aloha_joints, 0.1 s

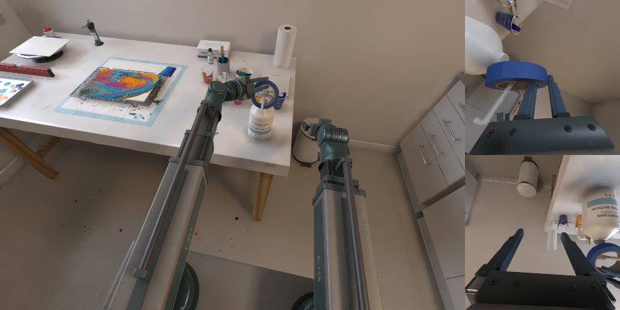R joints 0 8 33 0 -36 -1, 684 -174 207, 81 -1 -59, 0 100 -1, 80. L joints 2 79 86 71 -44 -140, 792 44 294, 74 -63 -22, 44 21 87, 21. Torso joints 709. Camera 35 15 802, 60 13 -79, 21 -98 0
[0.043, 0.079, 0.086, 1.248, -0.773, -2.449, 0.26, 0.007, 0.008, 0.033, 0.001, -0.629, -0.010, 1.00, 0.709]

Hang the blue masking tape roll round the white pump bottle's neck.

[0.044, 0.082, 0.089, 1.216, -0.735, -2.267, 0.19, 0.007, 0.007, 0.033, 0.001, -0.629, -0.010, 1.00, 0.709]
